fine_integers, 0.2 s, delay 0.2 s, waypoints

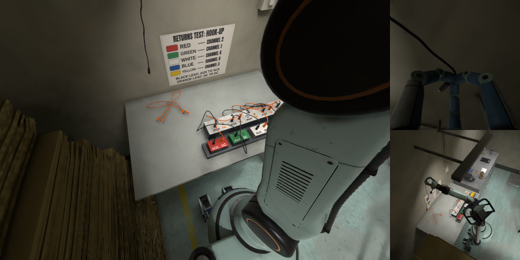R 642 161 1654, 99 4 9, -10 18 98, 0, tips 0 -10 133, 3 3 133, -8 4 133. Base. Camera 39 189 1503, 51 -17 -85, -31 -95 0
64218,16078,165397,9896,12432,11445,0,0,-997,13272,253,333,13346,-764,367,13269,0,0,0

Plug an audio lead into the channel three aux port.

64192,16152,165418,9980,12453,11467,0,0,13,12562,-1151,-667,12034,542,-333,12163,10,31,-1
